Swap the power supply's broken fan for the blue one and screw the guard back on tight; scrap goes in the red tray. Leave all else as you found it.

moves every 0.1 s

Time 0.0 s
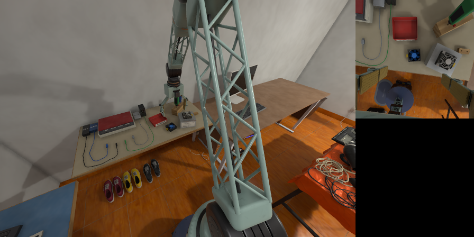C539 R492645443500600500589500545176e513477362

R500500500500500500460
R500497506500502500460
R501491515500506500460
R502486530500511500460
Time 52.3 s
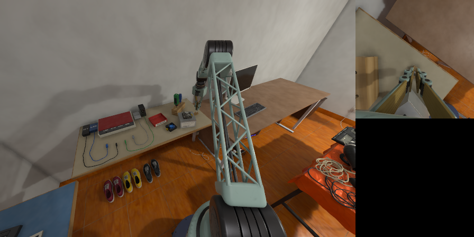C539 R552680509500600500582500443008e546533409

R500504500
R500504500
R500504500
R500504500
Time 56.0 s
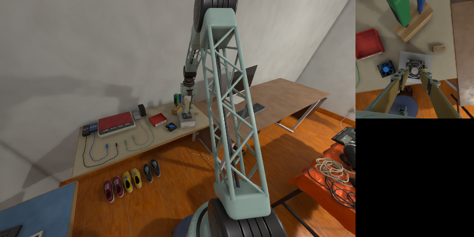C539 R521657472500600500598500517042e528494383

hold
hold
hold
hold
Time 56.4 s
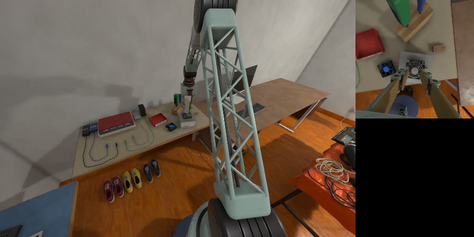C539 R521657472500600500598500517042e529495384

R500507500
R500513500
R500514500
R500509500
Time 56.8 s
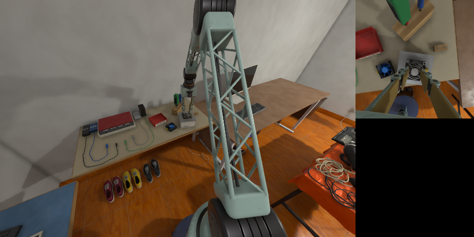C539 R521662472500600500599500517042e528497385

R500505500
hold
hold
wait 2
R500500500500500500460
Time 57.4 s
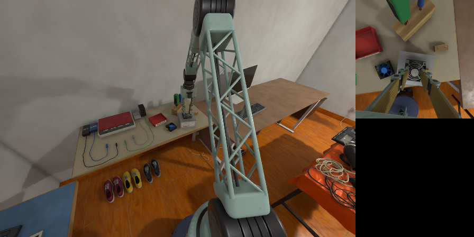C539 R521663472500600500599500517042e528498386

R500500500500500500460
R500500500500500500460
R500500500500500500462
hold
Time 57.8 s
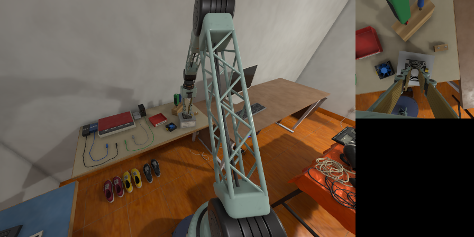C539 R521663472500600500599500517027e528498386

hold
R500494500
R500485500
R488480494500495500500
R467483484500487500500
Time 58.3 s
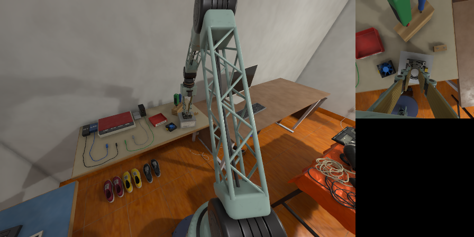C539 R521659472500600500598500518027e528494383

R450493476500482499500
R445503473500480499500
R448516474499480500500
R452528477498481501500
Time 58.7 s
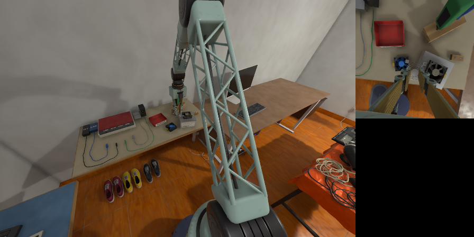C539 R498658461501600501589498546027e514491378

R460538481498485502500
R471544486499489502500
R483541491500493502500
R493531496
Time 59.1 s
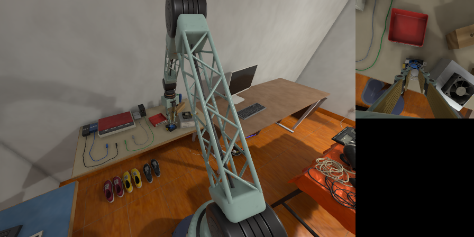C539 R484675454501600500579499562027e504499383

R499518499
R500509500
R500505500
hold
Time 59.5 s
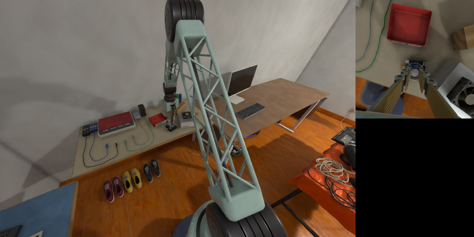C539 R484681454500600500579500562027e503502385

hold
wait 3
R500501500
R500503500
R500505500
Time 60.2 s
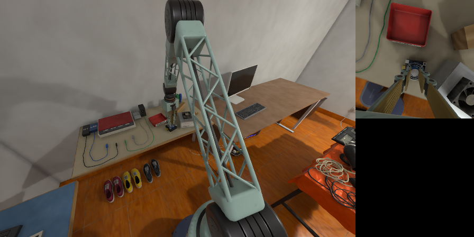C539 R484681454500600500579500562027e503503386

R500506500
R500505500
R500505500
R500504500
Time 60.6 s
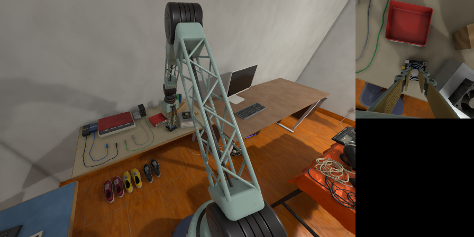C539 R484684454500600500579500562027e503504387

hold
hold
R500500500500499500540
R500500500500499500540
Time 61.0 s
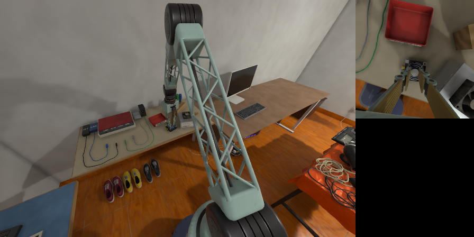C539 R484684454500600500578500562027e503504387

R500500500500500500540
R500500500500500500540
R500500500500500500540
R500500500500500500540
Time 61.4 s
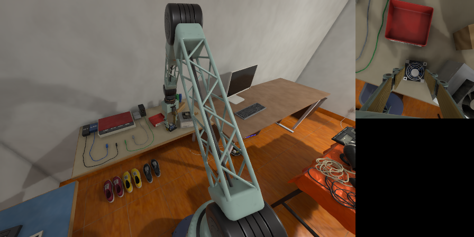C539 R484684454500600500578500562080e503505387

R500500500500500500527
hold
hold
hold
R500497500
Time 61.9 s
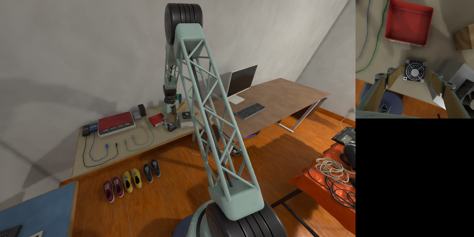C539 R484684454500600500578500562100e503505387

R500485500
R503471501500498500500
R514458506500489500500
R528454513500478500500
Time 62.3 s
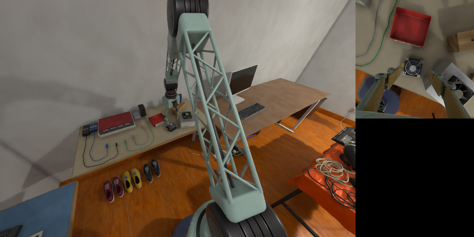C539 R488671456500600501571500571100e506498382

R537461518499470500500
R541472521499467500500
R542484522499466499500
R543489521500465499500
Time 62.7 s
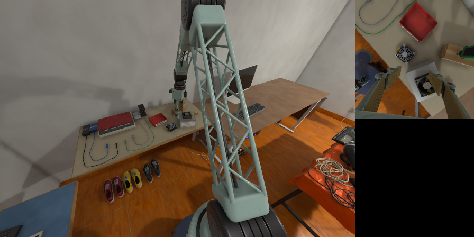C539 R505659464499600500529501596100e518493380

R541497520500466499500
R540503519501468499500
R530509515501476499500
R518512509501486499500
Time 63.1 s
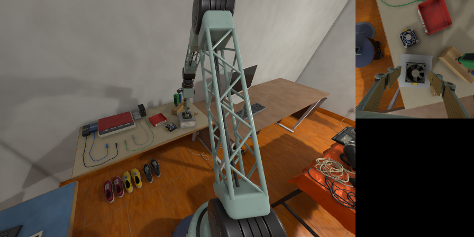C539 R519661471499600499488501599100e527496385

R509511505501493499500
R505507502501496499500
hold
hold
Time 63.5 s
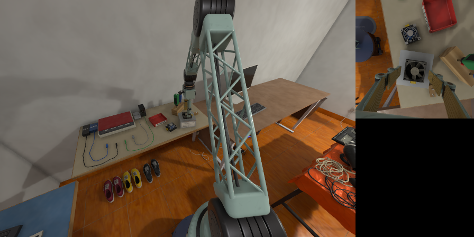C539 R521664472500600500483500598100e529498386

hold
R500509500
R500517501
R500519501
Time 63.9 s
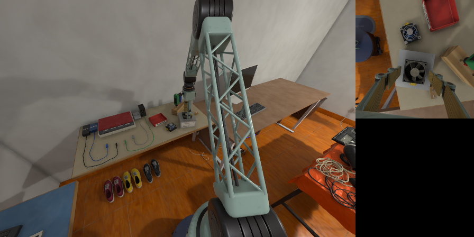C539 R521668472500600500483500599100e528500388

R499513500
hold
R500502500
hold
hold
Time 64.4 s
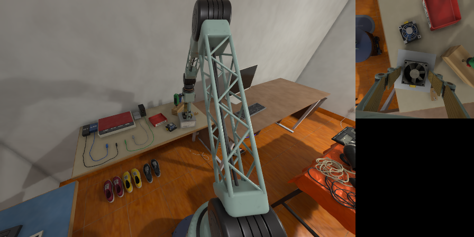C539 R521671472500600500483500599100e528502390

hold
hold
R500500500500500500460
hold
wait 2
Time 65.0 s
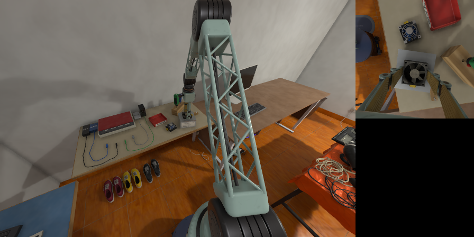C539 R521671472500600500483500599080e528502390

hold
hold
R500495500
R500486500
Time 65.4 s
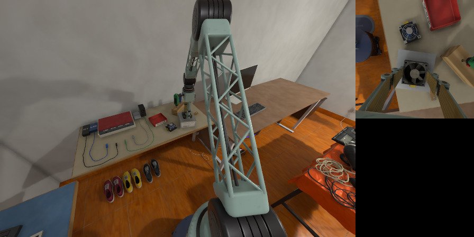C539 R521670472500600500483500599079e528501389

R492480501500504500500
R477483502500510500500
R460491505499517499500
R448497507499522499500
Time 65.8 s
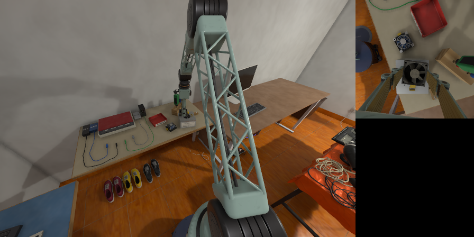C539 R509663473500600500502500600079e523499387

R440503507500525500500
R438506507501527501500
R439508507501527501500
R440511507501526502500
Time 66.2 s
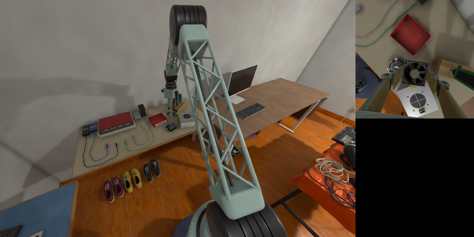C539 R483666476502600499540500592079e507505389

R440513507501526502500
R440516507501526501500
R443518507501525501500
R447520507502523502500
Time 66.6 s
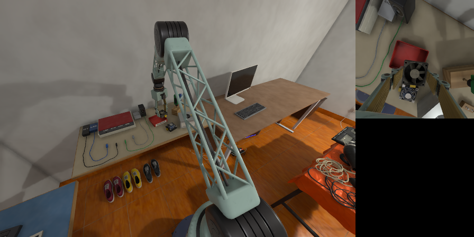C539 R458673480502600499571500570079e492516392

R459520505502518502500
R475517503501511502500
R489512502501505502500
R496507501501502502500
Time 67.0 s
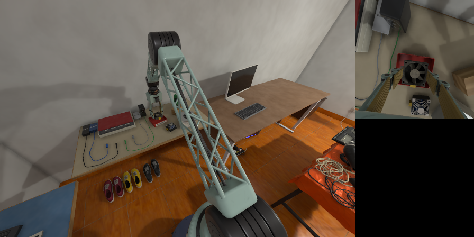C539 R448679481501600500581500559079e484524394

R498503500
R500501500500501500500
hold
hold
hold
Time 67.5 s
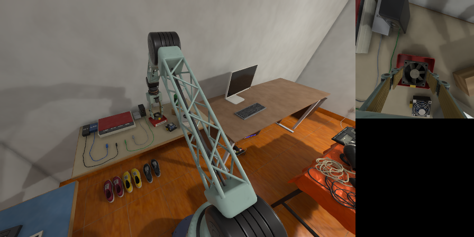C539 R448680481500600500582500558079e484524394

R499510500
R499520500
R499525500
R500519500
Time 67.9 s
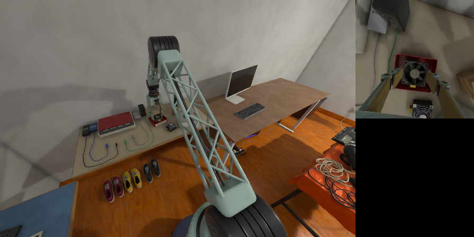C539 R448687481501600499582500558079e483529396

R500514500501500501500
R500510500
R500504500
hold
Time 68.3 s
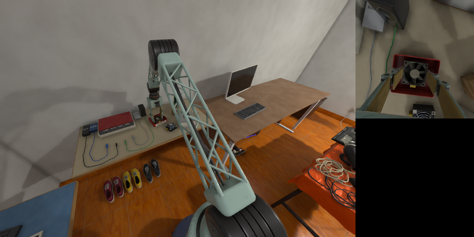C539 R448691481500600500582500558079e483531397

hold
R500500500500500500521
hold
hold
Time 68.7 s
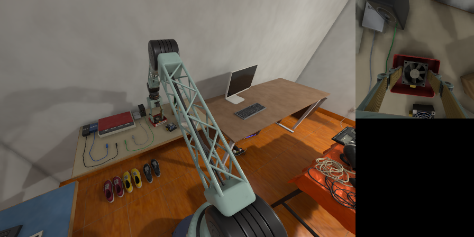C539 R448691481500600500582500558099e483531397

hold
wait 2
R500494499
R500481500
R500471500
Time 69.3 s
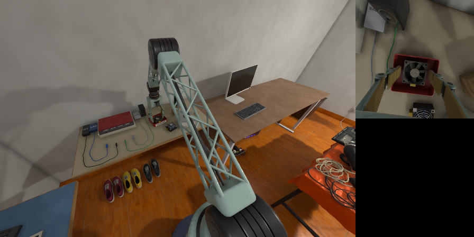C539 R448688481500600500582500558100e483528396

R500469500
R506476495499508500500
R518481487499521500500
R526487481500530500500
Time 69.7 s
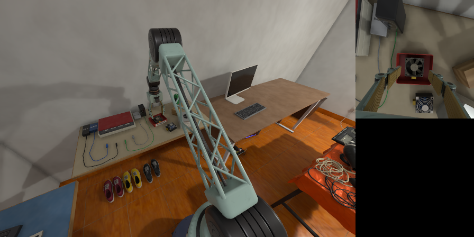C539 R451677478500600500589500546100e486519392

R528490480500533500500
R527494480499533500500
R528497480498533499500
R527498480498533499500
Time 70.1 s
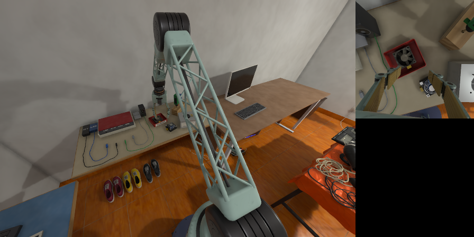C539 R461674471499600501600501504100e493509387

R527500480499532499500
R527502480499532500500
R526504480499532500500
R527506481498531499500
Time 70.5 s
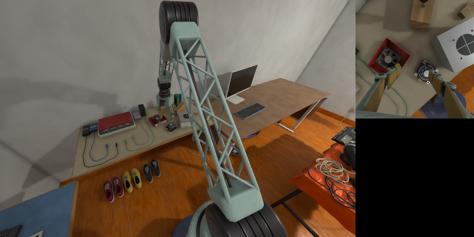C539 R474675461499600501587501451100e499503384

R525509481498529499500
R519512485499524499500
R513513490499515499500
R507510495499508499500
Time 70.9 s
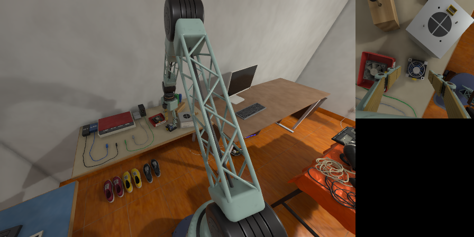C539 R483679455500600501565501424100e503501385

R503507498499504499500
R501503499
hold
R500501500500500500500
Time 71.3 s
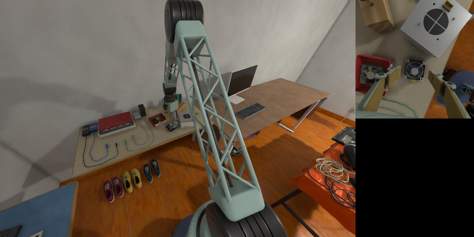C539 R484681454500600500562500422100e503503386

hold
R500500500
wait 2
R500509500
R500517500
R500522501
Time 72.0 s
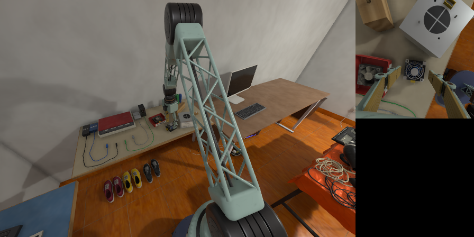C539 R484685454500600500562500422100e503505387

R500519501
R500516500
R500512500
R500505500
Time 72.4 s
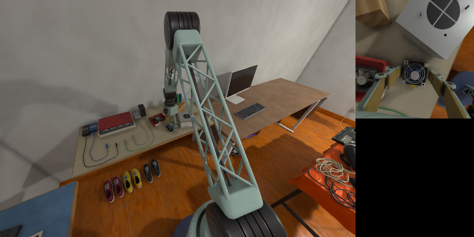C539 R484692454500600500562500422100e502510391

hold
hold
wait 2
R500500500500500500460
hold
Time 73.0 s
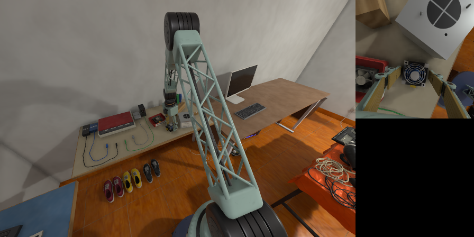C539 R484692454500600500562500422099e502510391

hold
hold
hold
hold
R500494500
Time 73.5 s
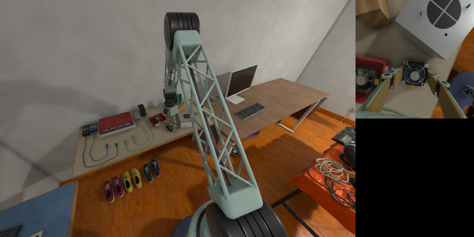C539 R484692454500600500562500422079e502510391

R500483500
R502468500500496500500
R505457502500489500500
R510455504499481500500
